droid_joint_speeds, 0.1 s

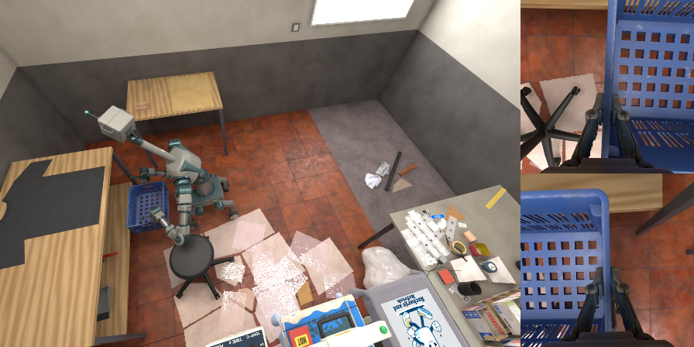R joints 35 -7 -10 125 -12 -109 8, 523 -158 173, 35 -3 -94, -8 -100 0, 10. L joints 54 59 -50 136 37 -85 59, 462 239 165, 33 -2 -94, -8 -100 -1, 10. Torso joints 22. Base. Camera -74 1157 2041, -21 -50 -84, -95 32 5

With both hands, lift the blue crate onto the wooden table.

[-0.09, -0.02, 0.00, -0.10, -0.07, 0.09, 0.00, 1.00, -0.16, -0.07, 0.07, -0.09, -0.02, 0.00, -0.09, 1.00, 0.064, 0.000, 0.000, 0.00]
